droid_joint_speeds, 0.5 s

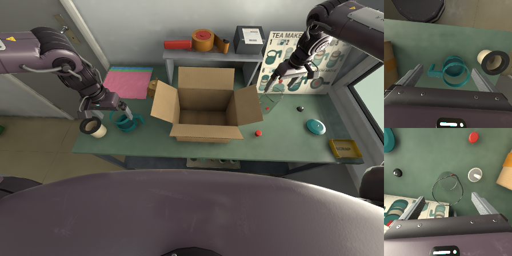R joints 102 42 -115 61 -79 16 94, 590 -373 970, 0 0 -100, -26 96 0, 106. L joints -40 121 28 119 -64 12 140, 408 322 970, 0 0 -100, 0 100 0, 110. Torso joints 759. Base. Camera 120 2 1450, 46 2 -89, 4 -100 0

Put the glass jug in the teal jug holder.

[-0.02, 0.00, 0.02, -0.01, 0.00, -0.02, -0.01, 0.04, -0.02, -0.01, 0.01, 0.00, 0.00, -0.02, 0.00, 0.00, -0.012, 0.000, 0.000, 0.000]
